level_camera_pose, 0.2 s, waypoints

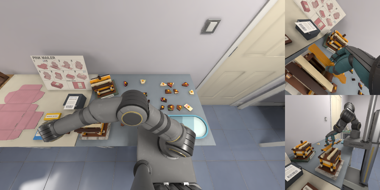R -339 547 179, 0 100 0, -4 0 100, 16, tips 13 25 105, 17 54 105, 3 54 106. Base. Head 0 58. Camera 744, 0 85 53, 100 0 0
R415637295500600500496500600016t500500500i500500500m500500500 B500500500 E500500

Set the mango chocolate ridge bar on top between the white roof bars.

R414641294499600500497500600001t501509498i500495499m500496499
